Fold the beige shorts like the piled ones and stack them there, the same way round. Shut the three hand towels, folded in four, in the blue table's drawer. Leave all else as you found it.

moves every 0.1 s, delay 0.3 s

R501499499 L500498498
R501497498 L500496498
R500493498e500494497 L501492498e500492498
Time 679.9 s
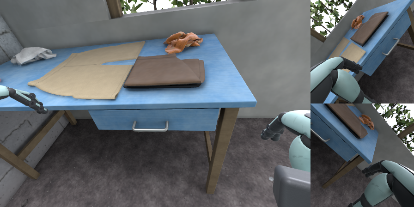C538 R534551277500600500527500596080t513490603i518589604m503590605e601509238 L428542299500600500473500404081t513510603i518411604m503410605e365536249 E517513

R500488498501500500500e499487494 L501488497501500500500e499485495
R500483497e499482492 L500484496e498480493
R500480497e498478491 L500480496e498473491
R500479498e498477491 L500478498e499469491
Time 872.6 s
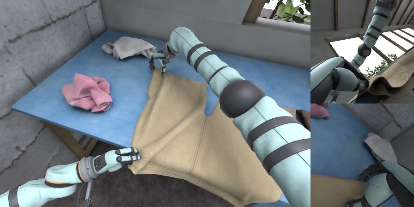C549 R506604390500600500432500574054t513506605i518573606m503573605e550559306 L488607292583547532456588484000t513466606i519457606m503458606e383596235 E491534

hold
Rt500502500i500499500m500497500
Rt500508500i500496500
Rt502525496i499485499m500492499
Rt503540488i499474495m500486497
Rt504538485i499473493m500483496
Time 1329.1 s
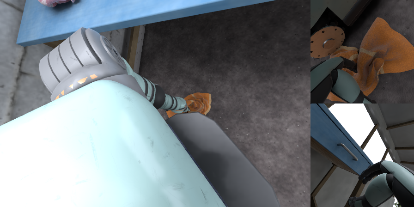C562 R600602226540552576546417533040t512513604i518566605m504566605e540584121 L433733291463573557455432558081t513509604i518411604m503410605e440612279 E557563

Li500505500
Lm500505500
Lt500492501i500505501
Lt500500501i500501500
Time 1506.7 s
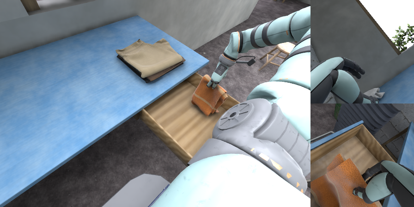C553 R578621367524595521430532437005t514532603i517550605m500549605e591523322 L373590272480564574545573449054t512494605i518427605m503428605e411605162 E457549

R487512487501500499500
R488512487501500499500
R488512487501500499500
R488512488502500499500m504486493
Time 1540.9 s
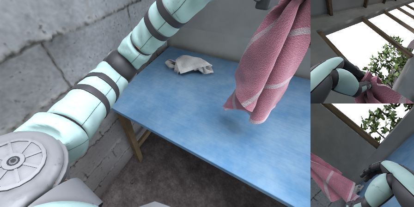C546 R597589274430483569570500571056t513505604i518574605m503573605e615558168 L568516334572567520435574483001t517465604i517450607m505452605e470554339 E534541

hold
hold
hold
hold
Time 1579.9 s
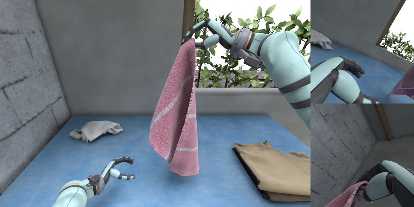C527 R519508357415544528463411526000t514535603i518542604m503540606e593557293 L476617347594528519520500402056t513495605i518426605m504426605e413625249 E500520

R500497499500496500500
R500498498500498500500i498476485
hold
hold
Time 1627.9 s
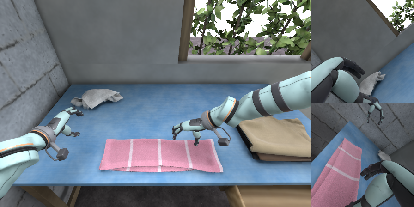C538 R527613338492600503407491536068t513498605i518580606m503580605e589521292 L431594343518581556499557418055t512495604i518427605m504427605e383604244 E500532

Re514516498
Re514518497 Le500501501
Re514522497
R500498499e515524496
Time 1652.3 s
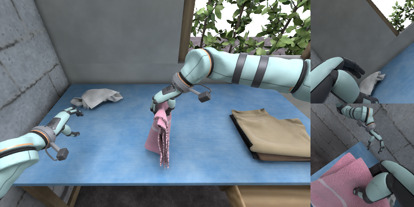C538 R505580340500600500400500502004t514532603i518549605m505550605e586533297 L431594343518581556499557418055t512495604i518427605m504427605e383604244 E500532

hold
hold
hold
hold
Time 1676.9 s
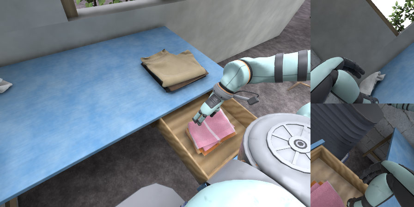C550 R559613321519598509411521460046t513510605i518569605m503569605e613524289 L381591297487581558541557429055t512495604i518427605m504427605e390600188 E469545

E624461
E598469
E563480
hold
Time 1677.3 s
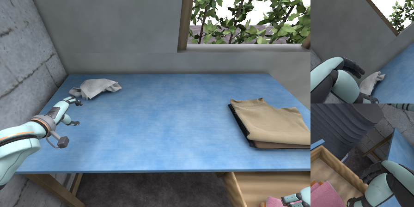C539 R601617261520598495405521523046t513510605i518569605m503569605e624527202 L446594351525581553488557419055t512495604i518427605m504427605e386604260 E508533

hold
hold
hold
hold
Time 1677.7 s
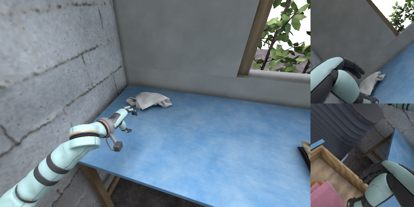C535 R606618237519598491412521543046t513510605i518569605m503569605e616529175 L473596358536581547471557423055t512495604i518427605m504427605e396605282 E520529

hold
R492496516504499502500t500499500i500501500m500501500 L499499500
R484494531508498504500t500497500i500502500m500502500 L500500501501499500500
R479494536510498506500 L500501503
R477494535510498507500m500502500 L500501504501498501500
R476492534510499507500 L500501503501498501500
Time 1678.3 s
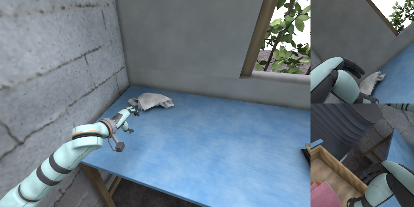C534 R604618242517598495411517543047t513510605i518569605m503569605e618529178 L474596359536581547471558423055t512495604i518427605m504427605e396606282 E520529

R474491533510500507500 L500501503501498500500i500499500m500499500
R472491531510500508500 L500501503502498500500
R471491530510500509500 L500502503
R470490529510501509500 L500502503501498501500
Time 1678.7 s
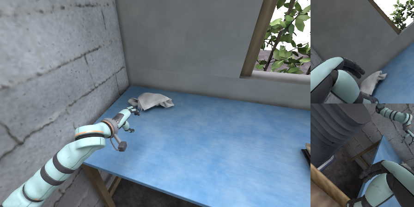C535 R594615258507599509409502542051t512507605i518571605m503571605e622531187 L474597360534580549473558423055t512495604i518427605m504427605e398607282 E520529

R470489528509502510500 L500501503
R470487526508503511500 L500501503501498500500
R470486525508503511500 L500501503502498500500
R471486524508503511500 L500501503
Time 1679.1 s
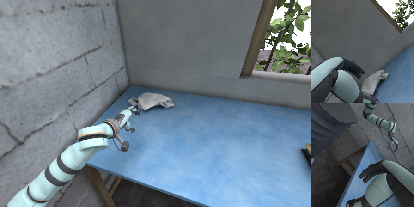C535 R581611272495597523411485542051t512507605i518571605m503571605e625533198 L475598362532580551474560424055t512495604i518427605m504427605e400609282 E520529

R471485522507504512500 L500501504501498501500t500501500
R472484521507505513500 L500501504501498501500
R473483520506505513500 L500501503501498500500
R475482519505506513500 L500501503502498500500
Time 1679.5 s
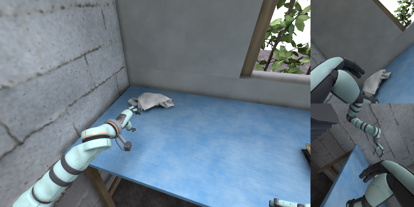C535 R568606284481592534417466544051t512507605i518571605m503571605e627537206 L475599364530579554476561424055t512495604i518427605m504427605e402610282 E520529

R476482518505506513500 L500501503i500499500m500499500
R478481517504507513500 L500501503501498501500
R480481516503507513500 L500502503501498501500
R482481515503507514500 L501502503502498500500
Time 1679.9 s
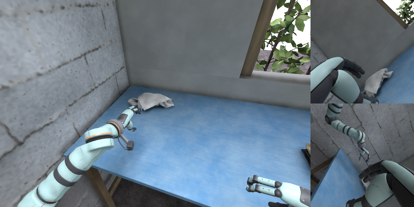C535 R557599293467584543429448547051t512507605i518571605m503571605e628547211 L475601366528578556478562425056t512495604i518427605m504427605e404612282 E520529

R484481514502508514500 L501501503
R487481513501508514500 L500501503501498501500
R489482512501508514500 L500501504501498501500
R491483512500509514500 L500501504501498500500
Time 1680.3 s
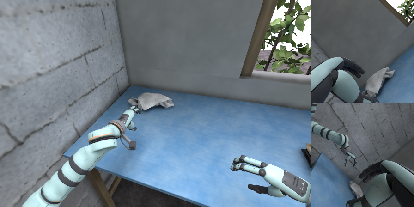C535 R548591301456575550446434551051t512507605i518571605m503571605e628560215 L475602368526577558480563425057t512495604i518426605m504426605e407613282 E520529

R493483511499509514500 L500501503501498500500t500501500
R496483510498509514500 L500501503502498501500
R498484509497509514500 L501501503
R500486508497509513500 L501501503501499500500
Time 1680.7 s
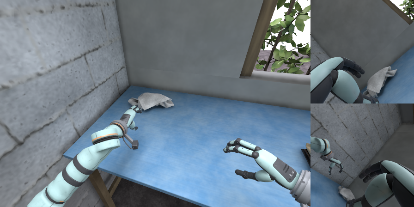C535 R544583307448565556468425557051t512507605i518571605m503571605e625573218 L475603370524576560481564426057t512495604i518426605m504426605e409614282 E520529

R502487507497509513500 L500501503501498500500i500499500m500499500
R504489507496508514500 L500502503501498501500
R506490506495508514500 L500501503502498501500
R507491505494509513500 L500501503
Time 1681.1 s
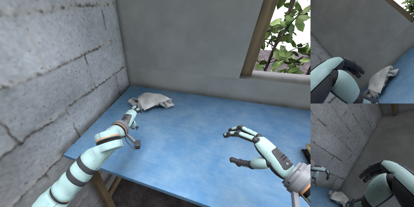C535 R544576312443556560492423564051t512507605i518571605m503571605e622582220 L476604372522575562482565426058t512496604i518426605m504426605e411615282 E520529

R508493504494508513500 L500501503501498500500
R510495503494508513500 L501501504501498500500
R512497502493508513500 L501501504501498501500
R512498501492507513500 L500501503501498501500
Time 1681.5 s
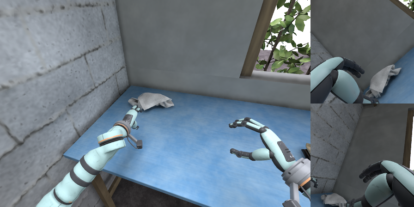C535 R546573315440550563513429569051t512507605i518571605m503571605e619587220 L476605374520574564483567427058t512496604i518425605m504425605e412616282 E520529

R513500500492507512500 L500501503502498500500t500501500
R514502498492507512500 L501501503502498500500
R514503497492507512500 L501501503
R514504496491506512500 L500501503501498501500
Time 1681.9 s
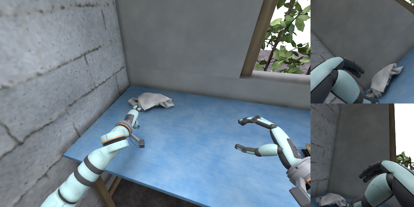C535 R552572316438544565537444574051t512507605i518571605m503571605e616593218 L476607376517574566485568428058t512496604i518425605m504425605e416617282 E520529

R515506495491506512500 L500502503501498501500i500499500m500499500
R515508494491506512500 L501501503501498500500
R515509493491505512500 L501501504501498500500
R515510491491504512500e504497484 L500502504502498501500
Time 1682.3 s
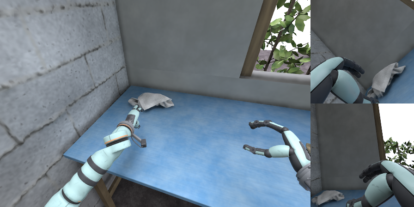C535 R558574315436540565553462576051t512507605i518571605m503571605e616595214 L477608378514572567487569429059t512497604i518425605m504425605e418618282 E520529

R515512490491504512500e505496482 L500501503
R514513488491504512500e503496481 L500500502501499500500
R512511488492504511500e502496481 L500499501
R507506492495502506500e501497489 L500499500
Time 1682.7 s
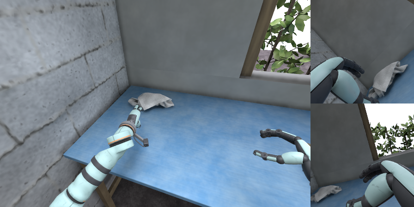C535 R565579312433537565564484575051t512507605i518571605m503571605e617594207 L477609380512571569488570430060t512497604i518424605m504424605e420619283 E520529

Re501499497
hold
R499499500
hold
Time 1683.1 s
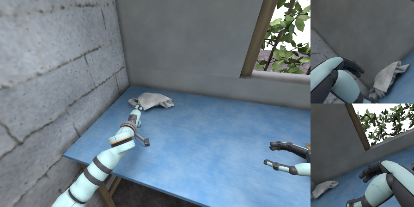C535 R570583308431534564568500573051t512507605i518571605m503571605e617593201 L477609381512571570489571430060t512497604i518424605m504424605e421619283 E520529

hold
B504502500
B515508500
B528515500
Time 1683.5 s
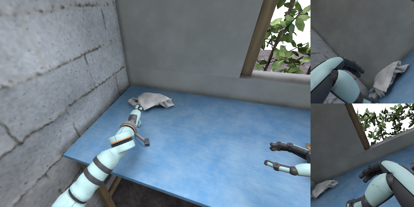C535 R570583308431534564568500573051t512507605i518571605m503571605e617593201 L477609381512571570489571430060t512497604i518424605m504424605e421619283 E520529

B538520500
B542521500
B539520500
B528515500
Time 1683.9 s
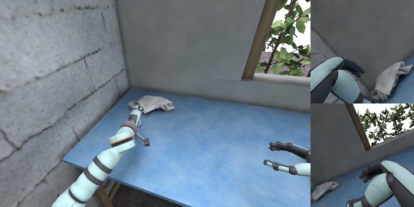C534 R569583309431534564568499573051t512507605i518571605m503571605e617593204 L477609382512570570489571430060t512497604i518424605m504424605e421619285 E520529

B514507500
hold
hold
hold
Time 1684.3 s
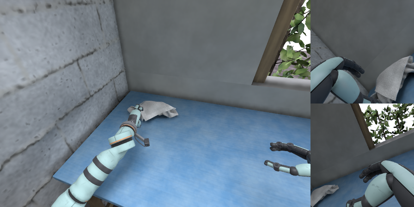C535 R569583306431535564568500573051t512507605i518571605m503571605e618592197 L477610379512571569489570430060t512497604i518424605m504424605e421619279 E520529

hold
hold
hold
hold
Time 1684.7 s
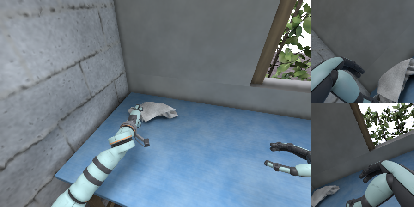C534 R570583308431534564568499573051t512507605i518571605m503571605e617593202 L477609381512571570489571430060t512497604i518424605m504424605e421619284 E520529

hold
hold
L500504505
L501511511500499500500t500499500i500501500
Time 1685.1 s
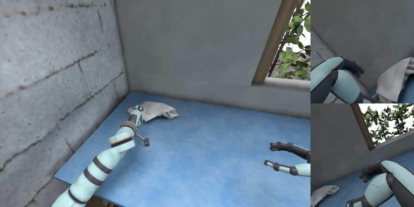C535 R570583308431534564568500573051t512507605i518571605m503571605e618593201 L477609381512571570489571430060t512497604i518424605m504424605e421619282 E520529

L502516515t501493500i500504500m500502500
L502519517500499500500t500498500i500502500
L502520518500498500500t501491500i500506500m500504500
L502519518t501483498i500512499m500507499
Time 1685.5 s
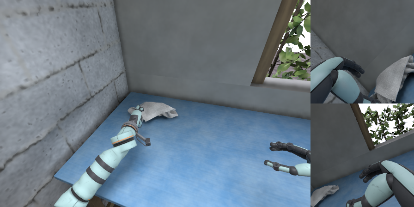C535 R570583308431534564568500573051t512507605i518571605m503571605e618593201 L478614385511571570489571430058t512496604i518425605m504424605e423619284 E520529

L502517517500499500500t500499500i500501500m500501500
L501515516500498500500i500499500m500502500
L501514514
L501513513500499500500
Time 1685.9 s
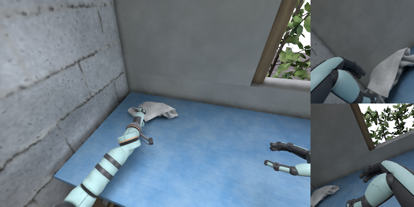C535 R570583308431534564568500573051t512507605i518571605m503571605e617593201 L479623394509571570491571430038t513483604i518434605m504430605e429618287 E520529

L501512512
L501512511e509495509
L500510510e508495509
L500508509e509495508
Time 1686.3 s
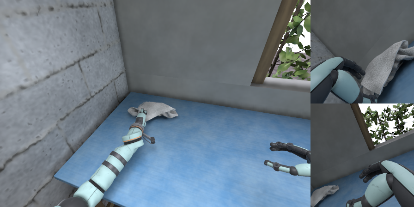C535 R570583308431534564568500573051t512507605i518571605m503571605e617593201 L480630400508571570492571430049t513491604i518430605m504430605e435617290 E520529

L500505509e509495508
L500504509e509495508
L500501508e508494508
L500499508e507494508
